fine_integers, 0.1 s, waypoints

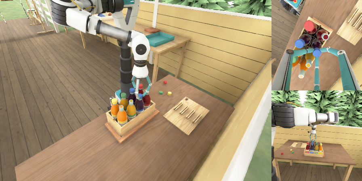R 579 -257 215, 3 1 -100, 99 13 3, 25, tips 0 -18 198, 16 10 199, -17 11 199. Base. Camera 1005 -591 721, -62 44 -66, 57 82 2
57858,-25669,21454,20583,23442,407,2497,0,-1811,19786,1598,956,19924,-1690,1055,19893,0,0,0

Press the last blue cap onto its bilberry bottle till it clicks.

57788,-25690,22004,20629,23501,280,1046,0,-361,19388,-751,-394,18974,661,-144,18943,12,36,1
